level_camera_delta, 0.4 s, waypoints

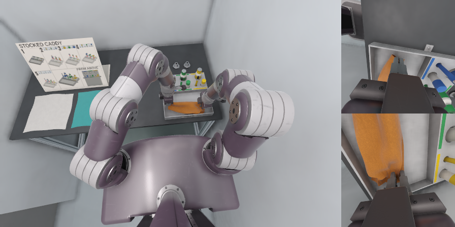R 198 830 438, -3 96 26, -9 -26 96, 13. L -14 796 423, 0 100 0, -10 0 100, 3. Base. Head -6 66. Camera 854, 0 91 41, 100 0 0

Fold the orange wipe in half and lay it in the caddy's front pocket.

R499503499501499500493 L500500501500500500502 B500500500
